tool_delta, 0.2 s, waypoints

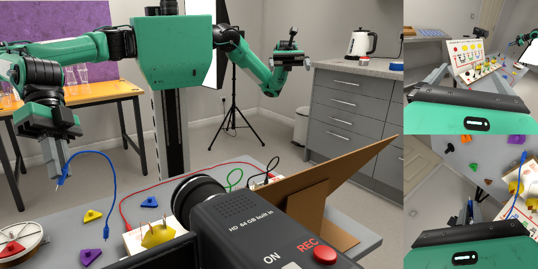R -263 245 436, 33 71 -62, 35 52 78, 11. L 304 168 993, -19 19 -96, -98 2 20, 110. Camera 507, -1 38 92, 100 3 0

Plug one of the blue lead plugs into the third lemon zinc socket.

R481482488500500542489 L500500500500500500500
